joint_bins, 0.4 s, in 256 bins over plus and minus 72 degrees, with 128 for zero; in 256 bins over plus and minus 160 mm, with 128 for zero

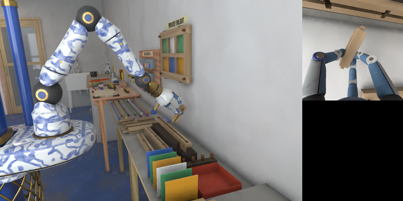R joints 13 29 11 120 -17 -16 -57, 641 1 984, 75 10 -66, 18 92 35, 9, tips 0 -27 145, 6 3 146, -4 3 145. Torso joints 565. Base. Camera 231 -914 1263, 27 94 -22, 96 -29 -4

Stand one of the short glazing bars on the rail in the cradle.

128 128 118 145 120 92 109 51 128 128 128 128 128 128 128 128 128 128 128 128 128
